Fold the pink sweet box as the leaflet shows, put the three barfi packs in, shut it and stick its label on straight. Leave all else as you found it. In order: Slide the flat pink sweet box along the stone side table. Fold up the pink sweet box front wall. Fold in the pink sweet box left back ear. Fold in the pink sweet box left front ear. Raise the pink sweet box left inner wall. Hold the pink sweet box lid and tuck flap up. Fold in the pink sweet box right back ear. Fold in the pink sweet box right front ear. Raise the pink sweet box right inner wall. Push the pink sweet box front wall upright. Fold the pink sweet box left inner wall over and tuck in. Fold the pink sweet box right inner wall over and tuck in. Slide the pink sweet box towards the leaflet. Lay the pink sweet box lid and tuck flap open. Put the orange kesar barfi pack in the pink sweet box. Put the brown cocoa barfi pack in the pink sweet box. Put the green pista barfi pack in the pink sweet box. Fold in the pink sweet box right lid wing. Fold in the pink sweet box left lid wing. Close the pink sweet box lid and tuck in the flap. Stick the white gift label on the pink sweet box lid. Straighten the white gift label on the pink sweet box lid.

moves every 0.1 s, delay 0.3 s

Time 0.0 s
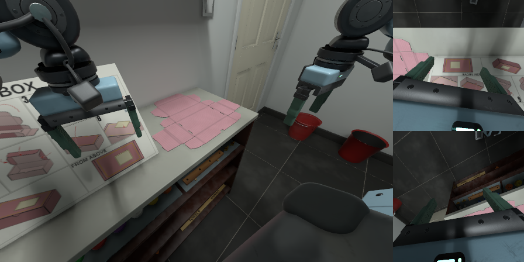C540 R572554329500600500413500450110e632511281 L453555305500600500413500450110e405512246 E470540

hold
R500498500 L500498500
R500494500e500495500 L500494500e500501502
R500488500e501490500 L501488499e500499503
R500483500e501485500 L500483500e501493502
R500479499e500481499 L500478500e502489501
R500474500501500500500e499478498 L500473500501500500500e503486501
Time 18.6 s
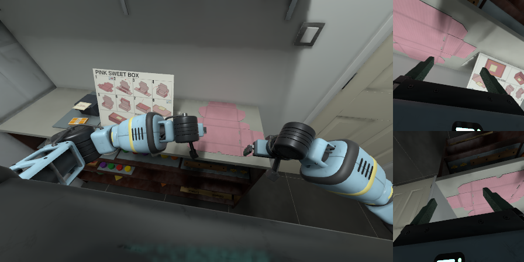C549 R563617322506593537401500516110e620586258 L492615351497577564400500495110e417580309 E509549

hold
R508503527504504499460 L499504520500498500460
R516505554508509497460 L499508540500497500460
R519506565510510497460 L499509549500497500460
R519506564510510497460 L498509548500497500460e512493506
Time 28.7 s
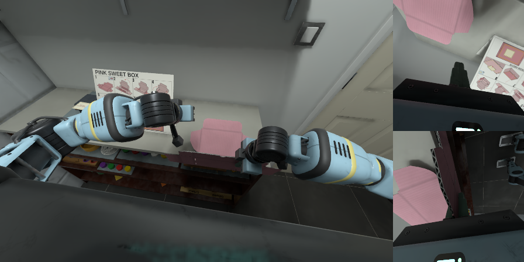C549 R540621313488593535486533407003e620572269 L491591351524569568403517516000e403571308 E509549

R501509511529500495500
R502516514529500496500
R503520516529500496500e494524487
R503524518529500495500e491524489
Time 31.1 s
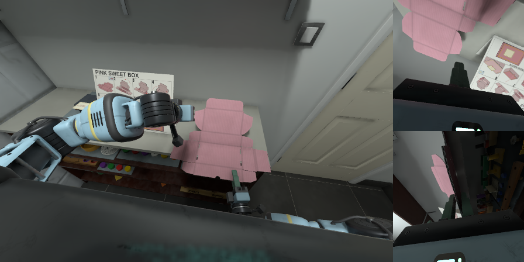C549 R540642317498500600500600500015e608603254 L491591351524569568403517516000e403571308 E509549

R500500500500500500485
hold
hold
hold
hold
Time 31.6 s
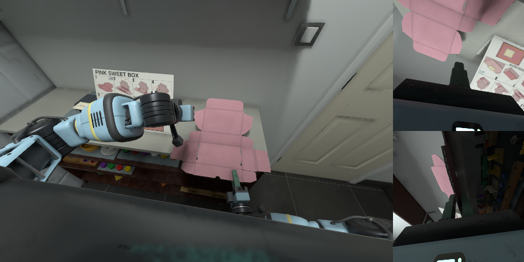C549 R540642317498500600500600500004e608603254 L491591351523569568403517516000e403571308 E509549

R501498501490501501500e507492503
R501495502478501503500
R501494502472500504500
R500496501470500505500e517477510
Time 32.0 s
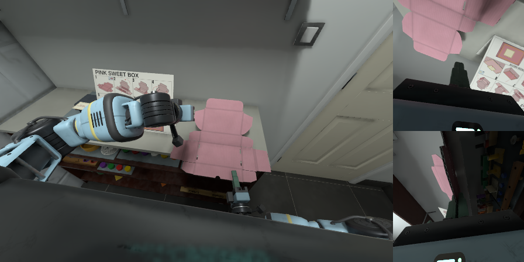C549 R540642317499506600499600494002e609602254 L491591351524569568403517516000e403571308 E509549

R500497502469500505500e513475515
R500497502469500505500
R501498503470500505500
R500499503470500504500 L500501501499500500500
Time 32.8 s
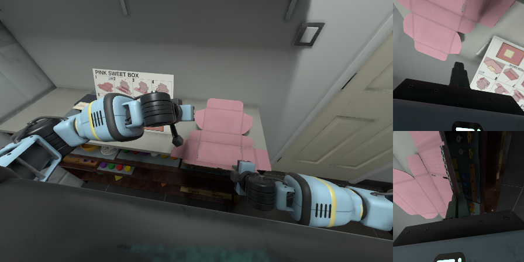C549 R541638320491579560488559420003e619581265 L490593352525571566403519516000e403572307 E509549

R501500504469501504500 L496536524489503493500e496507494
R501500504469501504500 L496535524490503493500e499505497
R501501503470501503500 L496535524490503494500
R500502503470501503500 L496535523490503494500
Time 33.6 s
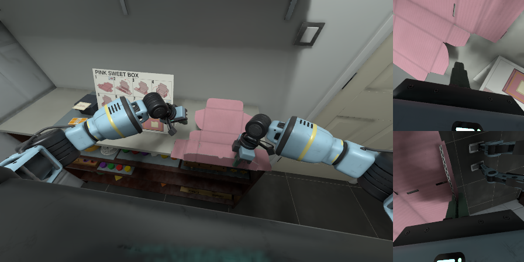C549 R541637323478594475485471405002e606572281 L487623372543581539410541514000e402579303 E509549

R502500495525500495500
R501500495527500495500
R499500496527500495500e521494485
R499501496527500495500
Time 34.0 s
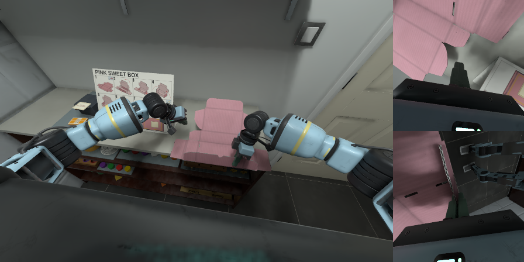C549 R541637323479596483485480403002e609572280 L487623372543581539410541515000e402579304 E509549

R500501496526499495500
R500502495525499495500 L500501500
R499500498518500497500
R500499500507500499500
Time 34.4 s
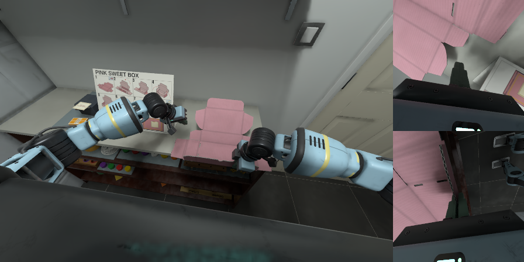C549 R541638321486596524484522404002e617572273 L487623372543581539410541514000e403579304 E509549

hold
hold
hold
L508513507
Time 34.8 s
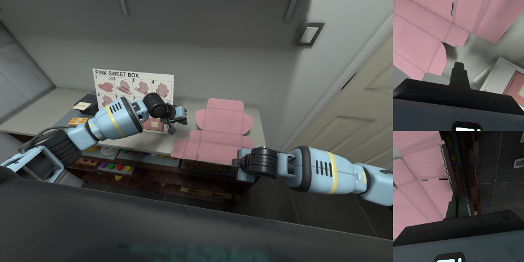C549 R541638320488591540485538409002e618574270 L487623372543581539410541514000e403579304 E509549

L516527515
L519533517
L518530516500501500500
R500500500 L514524509
L509517499
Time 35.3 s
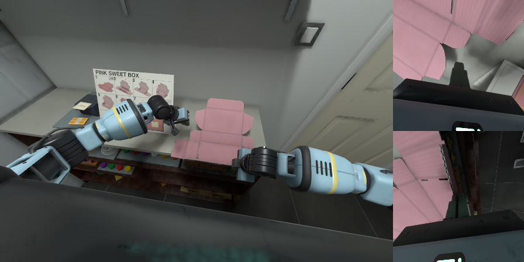C549 R541638320488591540485538409002e618574270 L490629375543581539410541514000e408581305 E509549

L502506485
L497496474
R500500500500500499500 L496490470e477499492
L500489468e481498494
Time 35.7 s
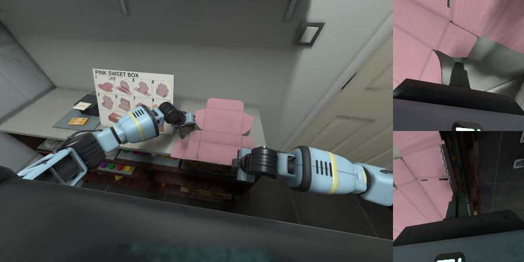C549 R541638320488591539485538409002e618574270 L497640378544582538410541515000e416586305 E509549

L512491468
L524493470
L534497479
L535499490
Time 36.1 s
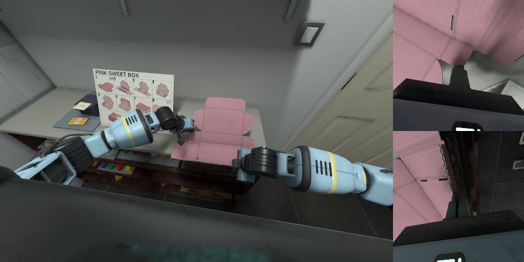C549 R541638320489591539486537408002e618574270 L495635368543581540410541515000e408586303 E509549

L528500493
L517498491
L499489481
L485481469499501500500e476494495
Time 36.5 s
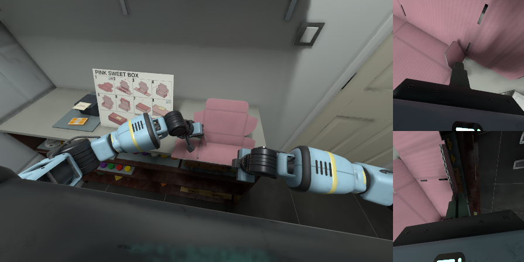C549 R541638320489591540485538409003e618574270 L509633358543581539410541515000e417589304 E509549

L473483462498501501500
L467491460496502501500
L464498458495502501500
L463501458495502501500
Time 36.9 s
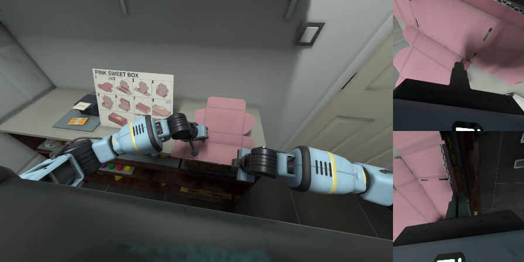C549 R541637320488591540485538409002e618574270 L507628348544582538410541516000e408587302 E509549

L466508460
L471517465498501500500e468497476
L485525479e483502484
L500528497
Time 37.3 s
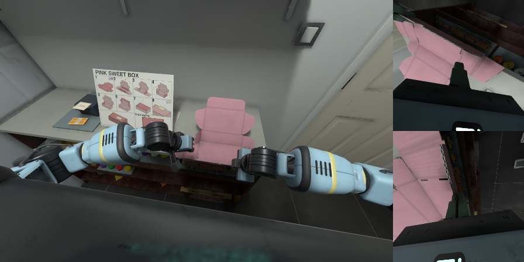C549 R541638320488591540485538409002e618574270 L491627330543584532410541515000e392586292 E509549

L509520513
L511510523
L513499528
L515492528
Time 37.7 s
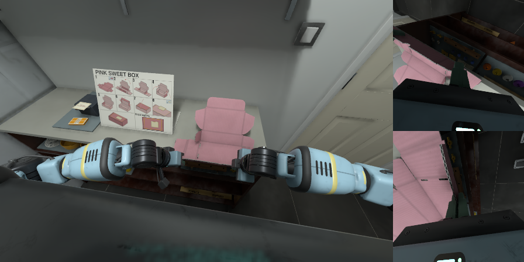C549 R541637320488591540485538409002e618574270 L487637323544585530410541515000e389589288 E509549

L524491523
L532494515
L534499501e530506513
L530499491501499500500
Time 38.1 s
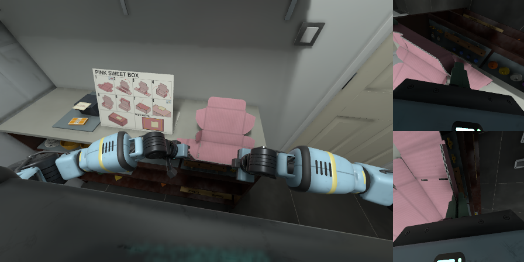C549 R541637320489591540484538409002e618574270 L493636335544585530410541515000e399589295 E509549

L518488488506498502500
L502476489511496503500
L481477488516495504500
L464488485520494505500
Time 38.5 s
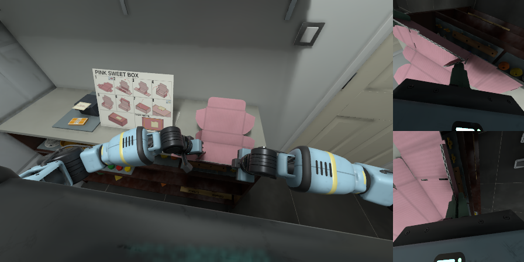C549 R541638320488591540485538409002e618574270 L507635334543585532410540515000e409592299 E509549

L455503481522493504500e465507473
L453515480523493503500e464510465
L461528488522494504500e473514464
L471538498520495505500e487517469
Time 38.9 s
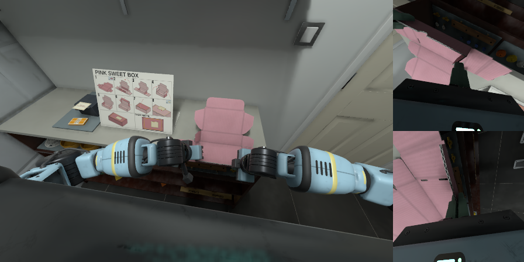C549 R541638320488591540486538409002e618574270 L497627329534575557406530517000e399593292 E509549

R500501500505500499500 L482542508518496505500e499516478
R500502499510500498500 L491539516514497504500e508515488
R500502498512500497500 L498526524509498502500e511509499
R500503498512500498500 L502510527
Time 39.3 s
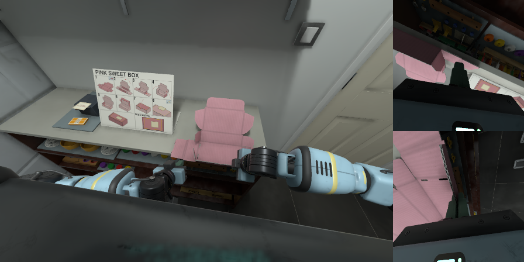C549 R541637320488591540485538409002e618574270 L482638324526558578404520517000e392598281 E509549

R500501499513500498500 L503487521501500501500
R500502498512500498500 L503472510
R500501498512500497500 L511464504e504492513
R500502497511499497500 L521465502e514497516
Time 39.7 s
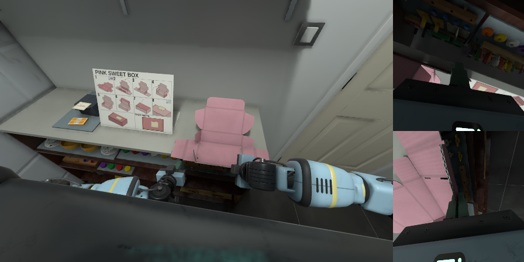C549 R541638319491582557486555418002e619579266 L481648335521546586402514516000e396601280 E509549

R500502498506498498500 L532471501e526504516
L540481500e535509514
R498500499 L544491499e541512512
L543498498e541512508
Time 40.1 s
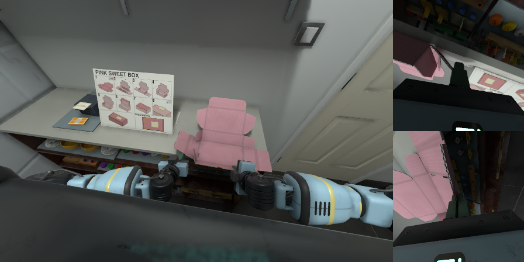C549 R541639319495571571487570429003e618584264 L487634337521547586402514516000e401600286 E509549

L528501498e527508504
L508498497500501499500
L482493487498502499500
L464487479497502499500
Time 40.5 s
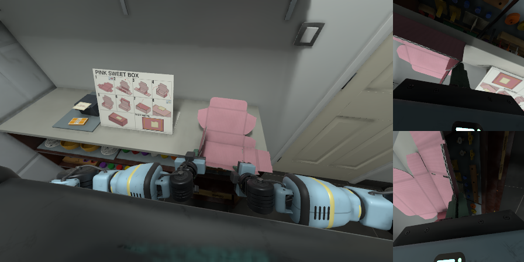C549 R542639319495570571487570430003e618583263 L504631336520547586402513516000e416604290 E509549

L471491485498501500500e470491494
L489497495499500500500
hold
hold
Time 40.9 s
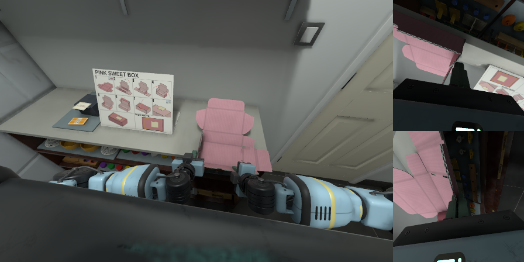C549 R541639319493571570489569429002e618583264 L496628331521549585402514517000e408603287 E509549

hold
hold
hold
L505482506498511509540
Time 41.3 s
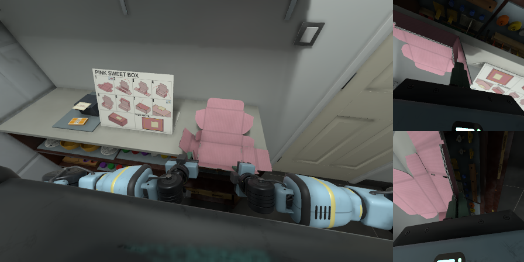C549 R540639319493571570489569429002e618583264 L494627330522550584402514517000e405602287 E509549

L509464511496522517540
L511458514496525519540e495455536
L512462515496525519540e498453534
L514466520497524517540e501456528
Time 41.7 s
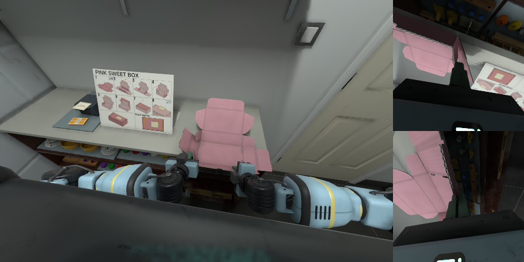C549 R541639319493571570489569429002e618583264 L495622332526553581404506527011e404595294 E509549

R500500500 L517473525499523514540e504461522
L520482533501522511528
L523489539502520508500
L527496545503519506500
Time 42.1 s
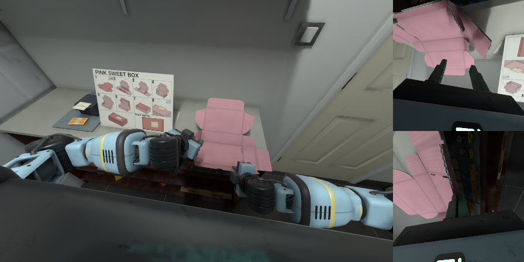C549 R541639319493571570489569429002e618583264 L500607339536564568419486557062e404580304 E509549

L529500550504519504500
L530503552505518503500e527486513
L529504552505518502500e532485513
L526504547505516502500
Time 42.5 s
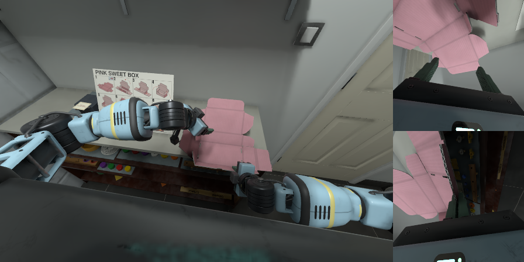C549 R541639319493571570489569429002e618583264 L512602358548568555447473580090e412567313 E509549

L524504543504515502500
L521507538503513502500
L515513532502510502500
L511518527500508502500
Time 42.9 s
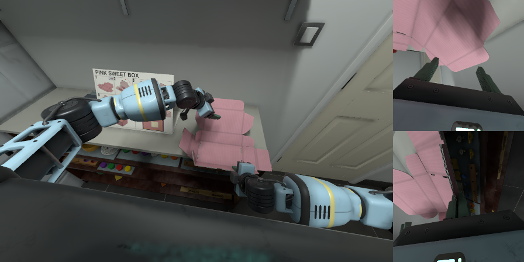C549 R541639319493571570489569429002e618583264 L524604380559567546470465589090e428562317 E509549

L506520517497506501500
L501519504495506501500
L497507484492508502500
L494493466489509502500
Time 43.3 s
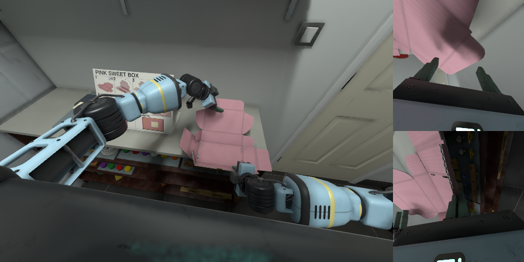C549 R541639319493571570489569429002e618583264 L530607393563567538483463592090e441563318 E509549

L490486457485510502500e473492504
L486491450480512503500
L483500445475514505500
L481510443472515506500
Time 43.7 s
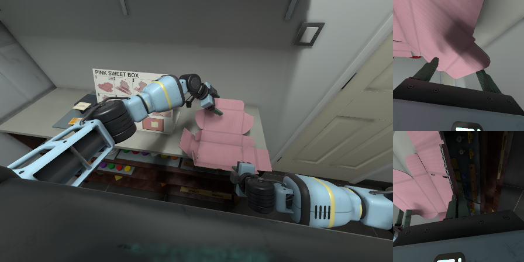C549 R540639318493571570489569428003e619583264 L529607386566572521496476597092e440562318 E509549

L486498467481510502500
R500498501501500500500 L494497487
hold
hold
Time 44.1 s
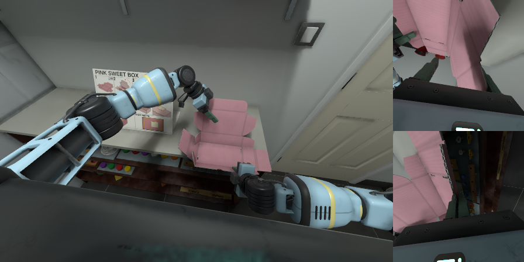C549 R540639318493571570489569429003e618583264 L521605365563576484515508598090e434562318 E509549

L500501500
hold
L500501500
L500502500
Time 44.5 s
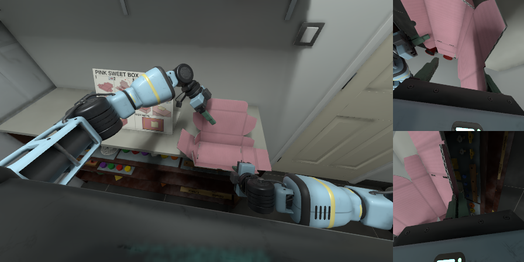C549 R541639319493571570489570429002e618583264 L521605363562576480517512598090e435563318 E509549

hold
hold
hold
L500500500500500500460
L500500500500500500460
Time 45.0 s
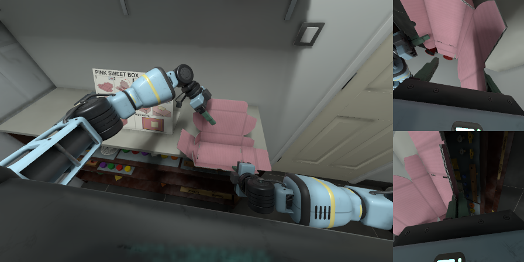C549 R541639319493571570489569429002e618583264 L521605363562576480517512598090e435563318 E509549

L500500500500500500460
L500500500500500500460
L500500500500500500460
L500500500500500500460
L500500500500500500468
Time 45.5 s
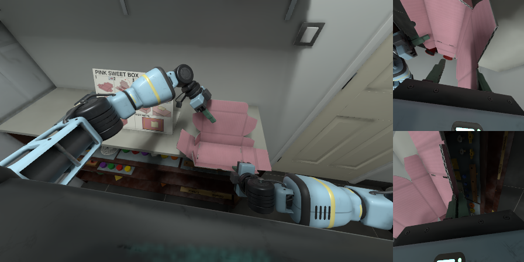C549 R541639319493571570489570429002e618583264 L521605363562576480517512598046e435563318 E509549

hold
hold
hold
L499501499
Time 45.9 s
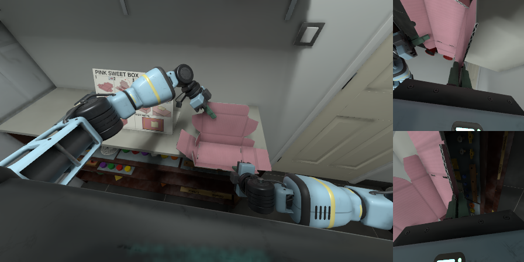C549 R541639319494571570489570429002e618583264 L521605363562576480517512598003e435563318 E509549

hold
L500502499
hold
L500501500
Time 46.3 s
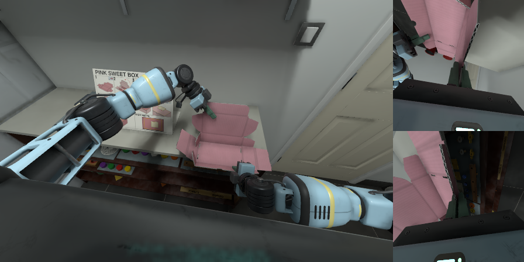C549 R541639319494571570489569429002e618583264 L521605363562576480516512598003e435563318 E509549

hold
hold
R500500500500500501517
hold
hold
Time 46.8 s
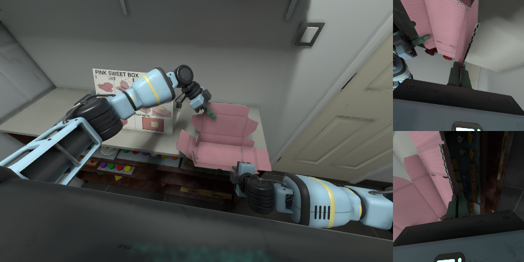C549 R541639319494571570489569429002e618583264 L521606363562576480516512598003e435563318 E509549

hold
R501492494
R505475481498500501500
R513468485495501503500
